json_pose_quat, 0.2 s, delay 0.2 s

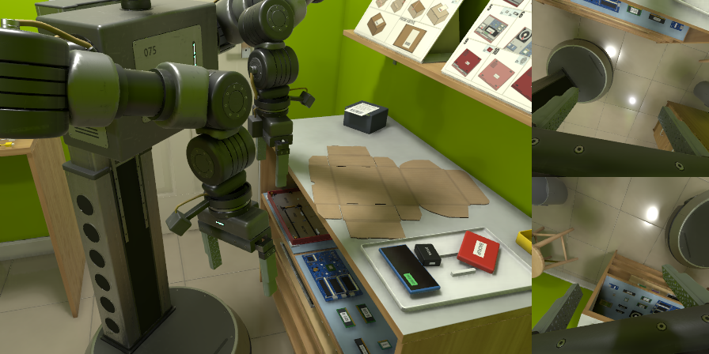R 474 -273 159, 14 0 -99, -97 19 -13, 110. L 387 -16 209, 0 0 -100, 75 -66 0, 110. Base. Camera 760 -719 633, -42 76 -49, 87 49 1
{"right": {"position": [0.474, -0.273, 0.159], "rotation": [0.054, -0.633, 0.771, -0.042], "gripper": 0.110}, "left": {"position": [0.387, -0.016, 0.209], "rotation": [0.001, -0.912, -0.409, 0.001], "gripper": 0.110}, "base": [0.000, 0.000, 0.000]}

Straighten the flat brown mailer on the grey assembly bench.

{"right": {"rotation": [0.055, -0.633, 0.771, -0.043]}, "base": [0.005, 0.001, 0.256]}
